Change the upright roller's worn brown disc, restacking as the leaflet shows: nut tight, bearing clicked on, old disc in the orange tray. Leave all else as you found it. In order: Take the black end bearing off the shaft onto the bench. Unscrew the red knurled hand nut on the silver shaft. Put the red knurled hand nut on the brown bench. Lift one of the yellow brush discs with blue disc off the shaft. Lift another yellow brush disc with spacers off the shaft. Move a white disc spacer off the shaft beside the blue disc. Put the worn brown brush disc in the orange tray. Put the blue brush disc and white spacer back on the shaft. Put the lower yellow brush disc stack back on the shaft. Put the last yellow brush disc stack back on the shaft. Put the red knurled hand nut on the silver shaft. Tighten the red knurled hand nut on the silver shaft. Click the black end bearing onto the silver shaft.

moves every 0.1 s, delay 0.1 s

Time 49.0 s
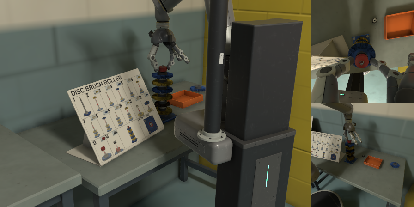C520 R508600656500600500592500539045t500464676i530624657m500533678r470625657e550501572

R501500499500547500500
R500500500500547500500
R499500500500547500500
R500500500501546500500
R500499499501546500500
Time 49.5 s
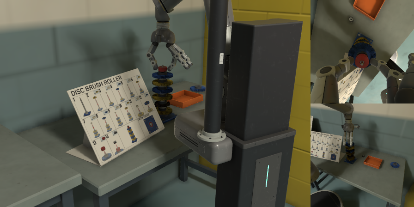C520 R508600655500600500588500452046t500464676i530624657m500533678r470625657e550501571

R500499499500545500500
R499500500500541500500
R500500501500527500500
R500500500500510500500
hold
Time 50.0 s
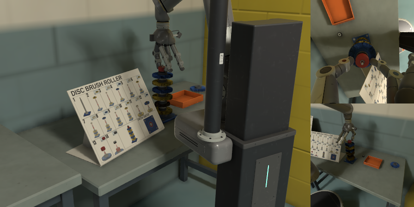C520 R508600655500600500546500411046t500464676i530624657m500533678r470625657e549501570

R500500500500500500500
hold
Rt500502500m500499500
Rt500505500m500495500
hold
Rt500505500m500495500
Rt500505500m500499500
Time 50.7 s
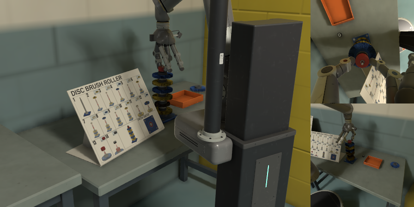C520 R508600655500600500546500411037t500469676i530624657m500530678r470625657e549501570

Rt500502499m500497499
Rt500513496i500497503m500478493r500497502
Rt500524491i500494505m500462484r500494505
Rt500530487i500493506m500455477r500493506
R500499500500490500500i500492506m500456478r500492506
R500499500500477500500t500531487i500492506m500455477r500492506
R501499500500465500500i500492506r500492506
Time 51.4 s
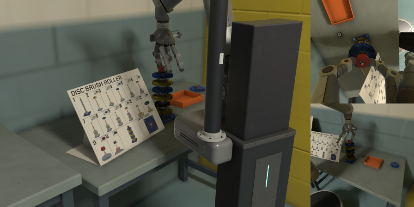C520 R508600655500600500555500417033t500471675i530616664m500527677r470615665e549501571

R501499500500457500500i500492505r500492505
R501499500500454500500i500492505r500492505
R501499500500453500500i500492505r500492505
R501499501500453500500i500492505r500492504
R501499501500452500500i500492504
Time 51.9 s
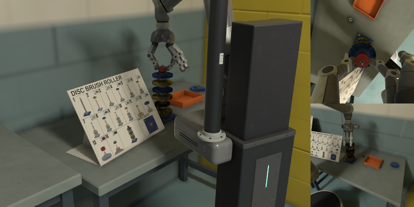C520 R508600655500600500599500485033t500471675i530604672m500527677r470604672e550501571

R501499501500452501500i500493503r500496502
R501499501500453501500i500495502r500495502
R501499501500453500500
R501499501500453500500
R501499501500453500500
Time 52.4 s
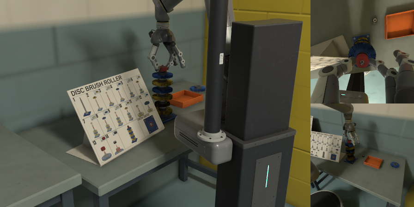C520 R508600655500600500572500569033t500471675i530596675m500527677r470596676e551501572

R501499501500452500500
R500499502500452501500
R500499502500453501500
R500499501500453500500
R500499501500453500500
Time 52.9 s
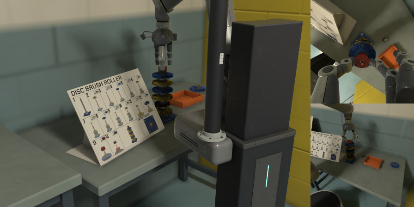C520 R508600655500600500490500599033t500471675i530596675m500527677r470595676e552501572

R500499502500453500500
R500499501500452500500
R500499501500452500500
R500499501500453500500
R499499501500456500500
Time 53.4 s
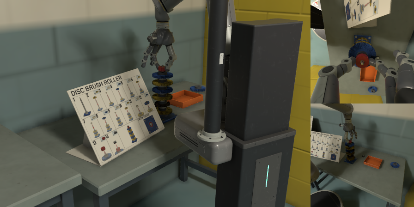C520 R508600655500600500415500552033t500471675i530596675m500527677r470595676e553501573

R499499501500461500500
R499499501500476500500
R499499501500491500500
hold
hold
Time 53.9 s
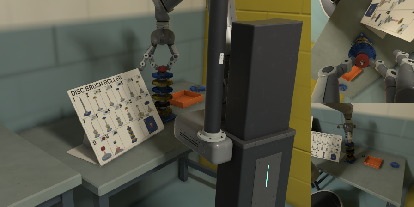C520 R508600655500600500400500507033t500471675i530596675m500527677r470595676e553501573

R499499501500502500500t500525491i500499501m500463484
Rt500510497m500485495
Rt500499500i500500499m500501500
R499499501500503500500t500498500i500500499m500502500
R499500501500514500500t500497500m500503500
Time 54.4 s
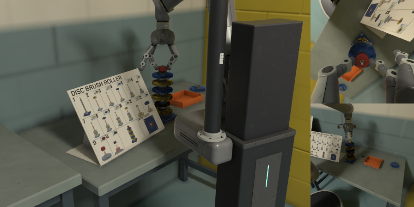C520 R508600655500600500400500509036t500469675i530595676m500528678r470595676e553501573

R500500501500526500500t500497500i500501500m500503500
R500500500500537500500
R500500500500546500500
R500500500500549500500i500513493m500502500r500514493
R500500500500549500500t500499500i500517491r500520489
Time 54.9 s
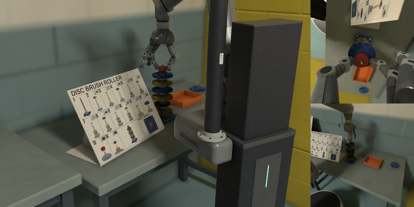C520 R508600656500600500426500567043t500466676i530596675m500532678r470595676e552501573

R501500500500549500500i500516490r500520488
R501500500500548500500i500514491r500514490
R500500500500544500500i500511491r500510492
R500500500500536500500i500509493r500507494
R500500500500521500500i500504496r500505496
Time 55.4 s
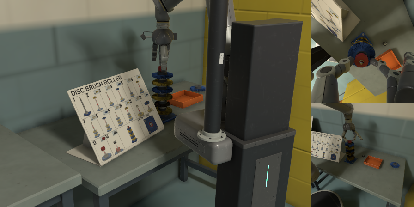C520 R508600656500600500505500600045t500465676i530620661m500533678r470620661e552501572

Ri500503497
Ri500505496
Ri500503497
R500499500500500500500t500504500i500505495m500496500r500500499
Rm500495500
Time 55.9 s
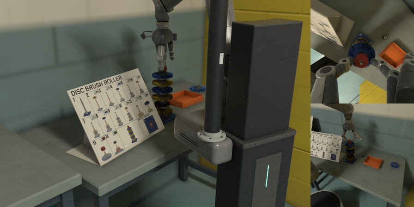C520 R508600656500600500517500599044t500465676i530620662m500533678r470624658e551501572

R500500500t500504500
Rt500499500m500495500r500503497
Rm500495500
hold
Rt500508498i500504496m500491497r500503497
Rt500516496i500501499m500482493r500499500
R500500499500498500500t500521494i500497503m500473489r500496503
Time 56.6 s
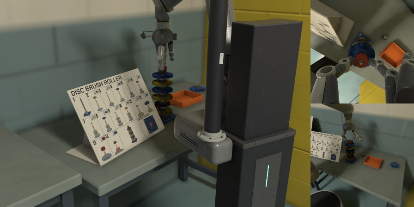C520 R508600656500600500517500599036t500467675i530619662m500526678r470619662e551501572

R500499499500487500500i500495504r500494504
R500499500500475500500t500520494i500494504m500472489r500496503
R500499500500464500500i500494504r500498502
R500499500500456500500i500494504
R500499500500453500500i500493504r500500499
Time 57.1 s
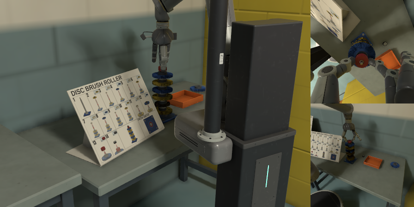C520 R508600656500600500474500596033t500469675i530610668m500526677r470609670e552501572

R500499500500453500500
R500499500500457500500i500495503r500496502
R500498500500464500500i500494503r500492504
R500496500500479500500
R500492500500493500500r500493504
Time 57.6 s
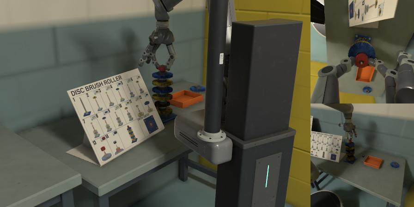C520 R508599656500600500413500550033t500469675i530601674m500526677r470603672e553501573

R500486500i500496502r500493503
R500482500
R500483500
R500488500
R500494500
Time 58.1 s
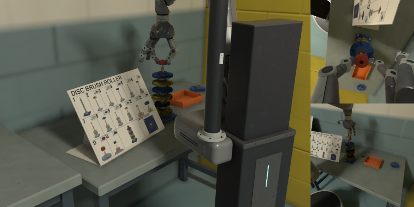C520 R508591656500600500412500548033t500469675i530597676m500526677r470594676e554500571

hold
hold
hold
R496503504t500517495i500499500m500475491
R490504509500498500500t500515496m500477492
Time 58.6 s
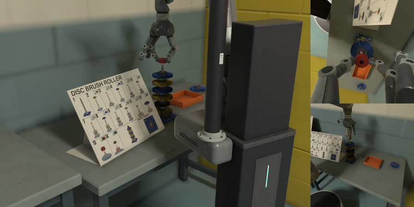C520 R507591656500600500412500548033t500469675i530596676m500526678r470594676e553500572

R482493515500496500500t500514496i500498500m500479493
R476480520500495500500t500513496m500480493
R473474523500495500500m500481493
R471478525500494500500m500481494
R471496525501494500500t500512497m500482494
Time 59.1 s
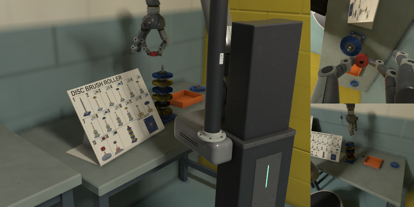C520 R494582667500600499408500539034t500469675i530594676m500526678r470594676e546505584

R473517523501494500500
R478534520500493500500e487516527
R483544516500492500500e490516524
R487549513501492501500
R488551510501492501500
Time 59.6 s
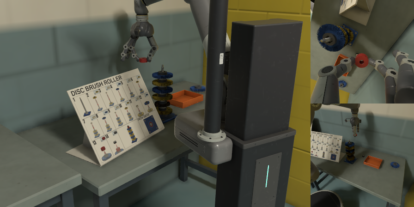C520 R483600677501600499404501527034t500469676i530594676m500526678r470594676e538515598

R490552509501492501500
R492552509501492501500
R493552507501493500500
R494552506501493500500
R494553505500493501500
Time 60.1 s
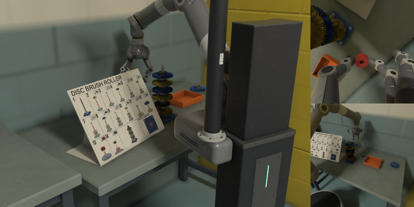C520 R478628682501600500401501513034t500469676i530594676m500526678r470594676e532524608

R496553505500493501500
R497550504501494501500
R498545502501496501500
R500537501
R501530500501499500500
